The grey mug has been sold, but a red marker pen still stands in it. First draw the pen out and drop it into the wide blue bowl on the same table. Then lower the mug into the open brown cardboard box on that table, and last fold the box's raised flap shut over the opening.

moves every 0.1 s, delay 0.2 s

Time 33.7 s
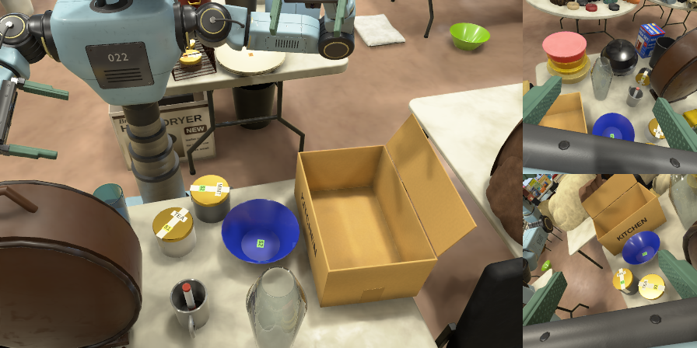C548 R410630395591539516499539408110e324667416 L521603430484545412403511523110e549646504

hold
L497504497
L493511492
L488521485
L484530478
L480535475501500500500
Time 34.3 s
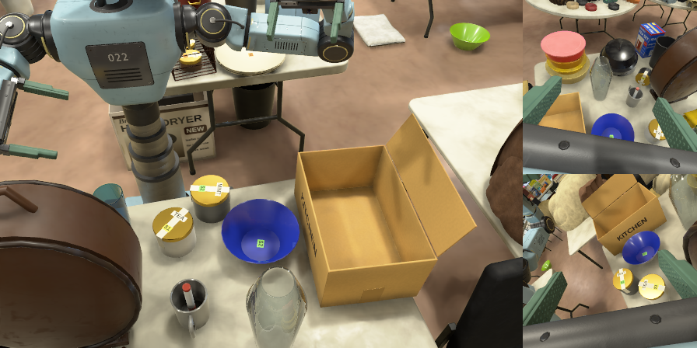C548 R410630395591539516499539408110e324667416 L519607428484545412403511523110e549648503

L478537474502500500497
L478538473502500500500
L478538472502500500490
L477537472504500500500
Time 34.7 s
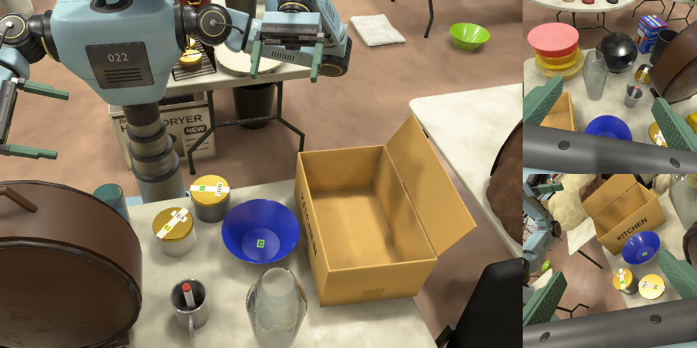C548 R410630395591539516499539408110e324667416 L510622417484547413403511523107e547656498

L477536472505499500490e496503482
L477536472506499499500e492510471
L476536471507500499489
L476535470507499500500
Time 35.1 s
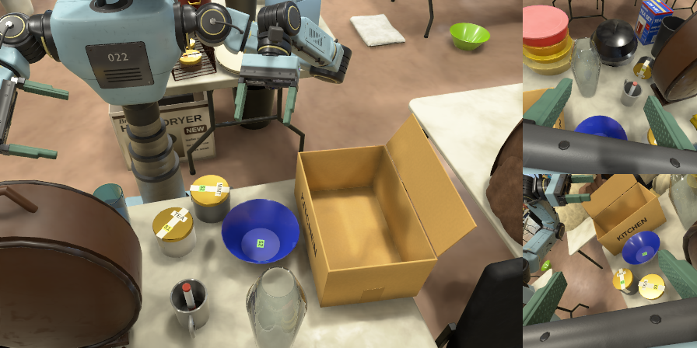C548 R410630395591539515499538408110e324667416 L500639404485553416403509523087e546659493

L476534470508499500490
L475534470509499499500
L475534470510499499489
L475533470511499499500
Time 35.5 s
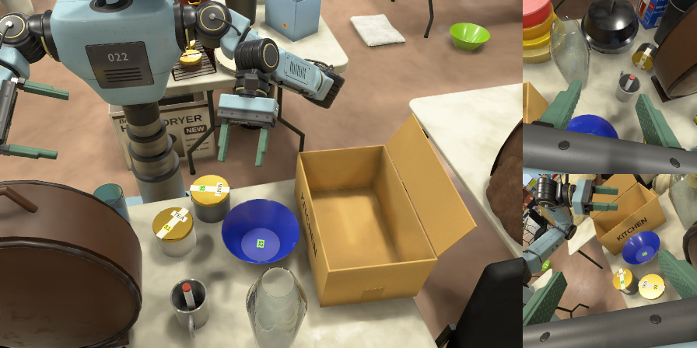C548 R410630395591539515499538408110e324667416 L490655391486562423403507523066e539666477

L474532470511499499492
L474531469512498499500
L474531469513498500500
L475532470514498500500
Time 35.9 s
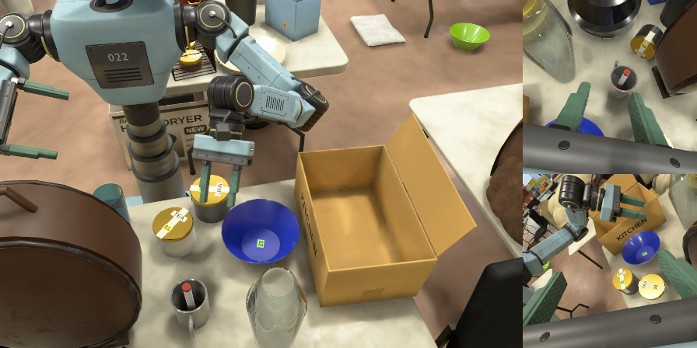C548 R410630395591539515499538408110e324667416 L478670377489575435403505523047e528671460

L476533471514499499500
L478534473512499499500
L482536476510499499500
L488532483506499500500
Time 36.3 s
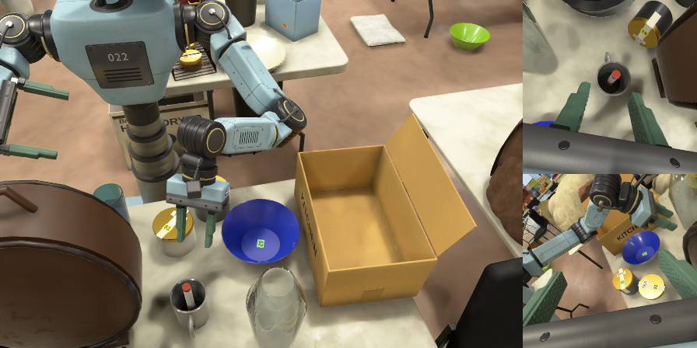C548 R410630395591539515499539408110e324667416 L467684364491587452402501521047e513671445

L494524489
L498515495
L500506498
L500501500500500500500
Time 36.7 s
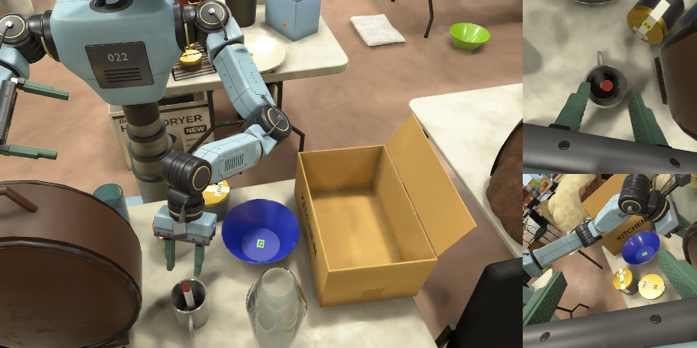C548 R410630395591539515499539408110e324667416 L463697357492591458402500520047e504672440

hold
L500500500
L500505498
L500513495
L499524494
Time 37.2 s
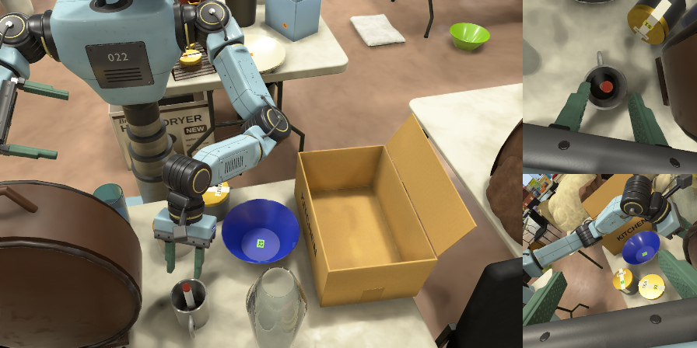C548 R410630395591539516499539408110e324667416 L463698357492591458402500520047e503672440

L499532493
L500531494
L500525497e494512504
L499514499
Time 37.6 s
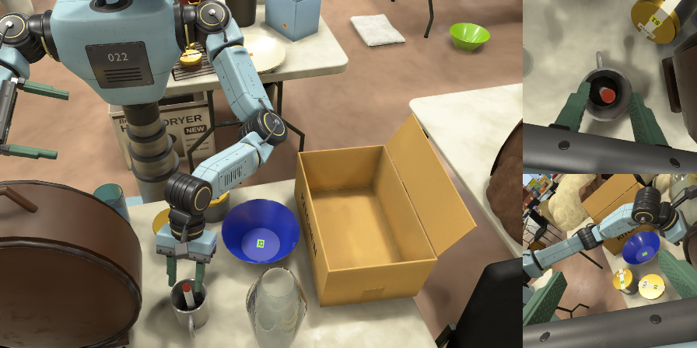C548 R410630395591539516499539408110e324667416 L462709354492591459402500520047e501675441

L500506500
hold
L500500500500500500460
L500499500500500500460
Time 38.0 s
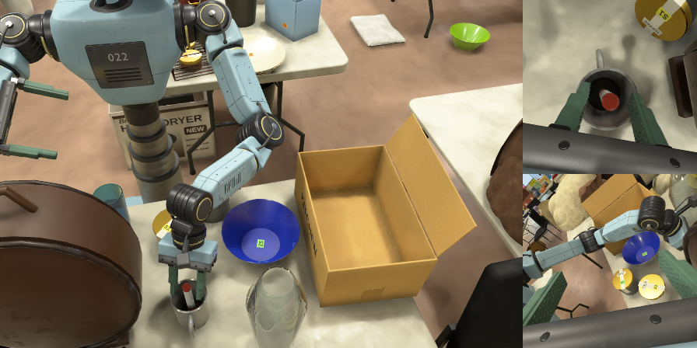C548 R410630395591539516499539408110e324667416 L462714354492591458402500520047e500679442

L500499500500500500460
L500500500500500500470
hold
hold
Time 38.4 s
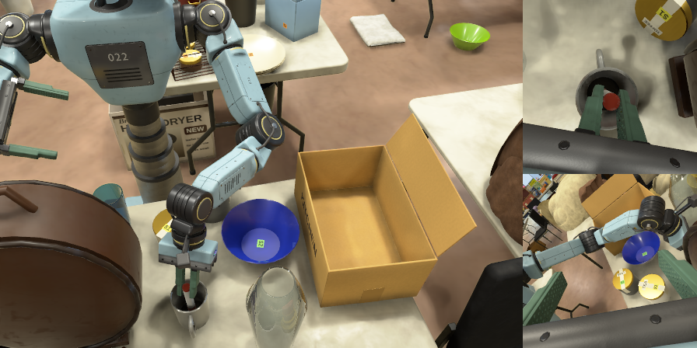C548 R410630395591539516499539408110e324667416 L462714354492591458402500520016e500679442

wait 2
L500491500
L500481501
L501468501
L502460502
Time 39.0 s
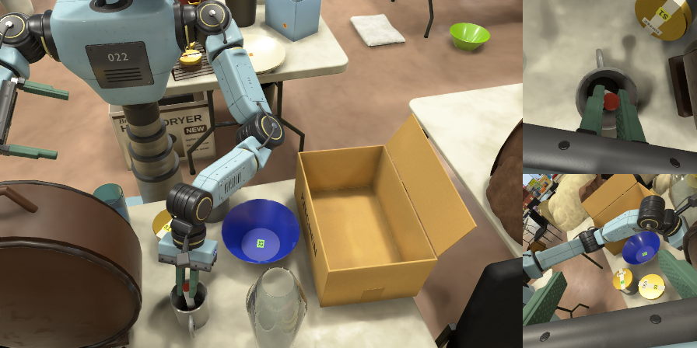C548 R410630395591539516499539408110e324667416 L462713354492591458402500520015e500678442

L503456504
L504459507
L505469507
L505480505
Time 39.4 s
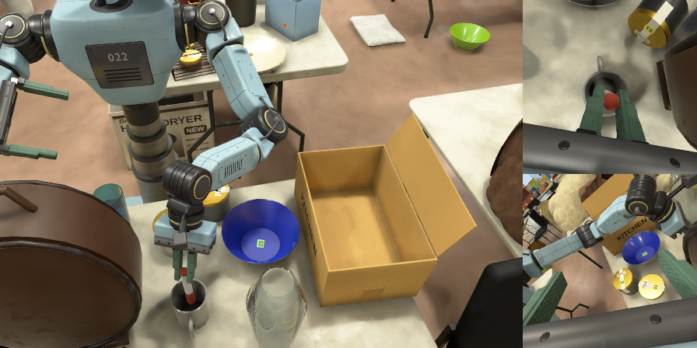C548 R410630395591539516499539408110e324667416 L463697355492590458402500520015e502671439

L502490502
hold
hold
hold
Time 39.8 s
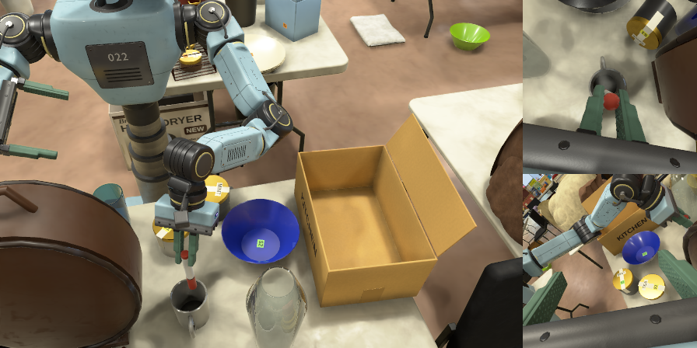C548 R410630395591539516499539408110e324667416 L465687357492591458402500520015e504667438

L503492505
L507484511
L516483521501497500500
L524487530503495500500
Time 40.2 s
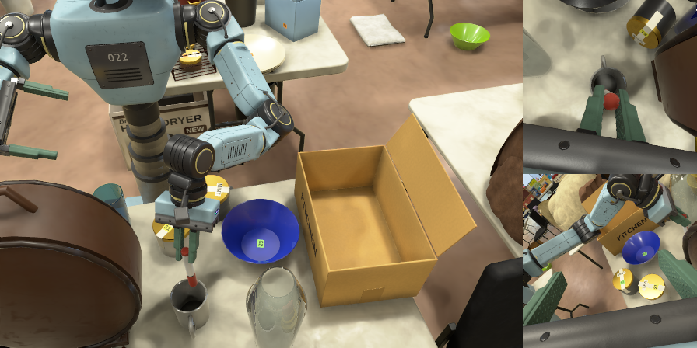C548 R410630395591539516499539408110e324667416 L465684358492590458402500520015e505667438

L528497537504494500500e530500520
L530507540505493500500e537497527
L531516540506492500500e538497532
L531521539506492500500
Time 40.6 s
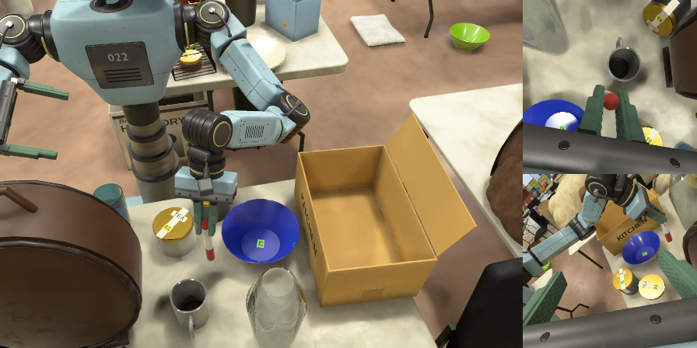C548 R410630395591539516499539408110e324667416 L476681372495592461401500512015e515666445

L530525538505493500500
L528527536505493500500
L527530534505492499500
L526532531505492499500
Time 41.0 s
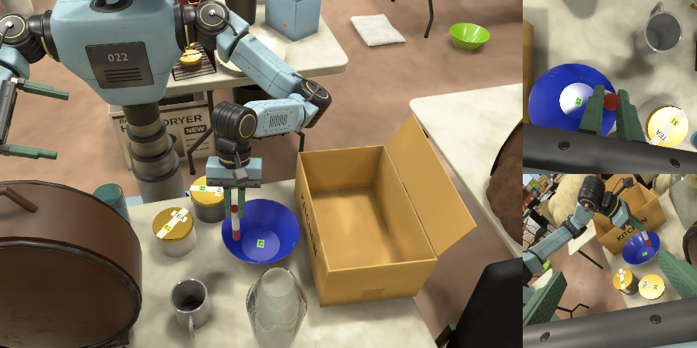C548 R410630395591539516499539408110e324667416 L489690389499595467400499501015e529667460

L522535527504494500500
L517535521503496500500
L510529512
L504521505500499500540
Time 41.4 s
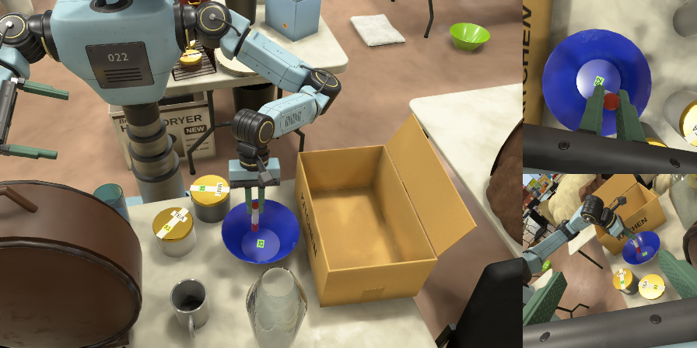C548 R410630395591539516499539408110e324667416 L499705403503596474400500491015e537670475

L501511502500500500540
L501503501500500500540
L500501500500500500528
hold
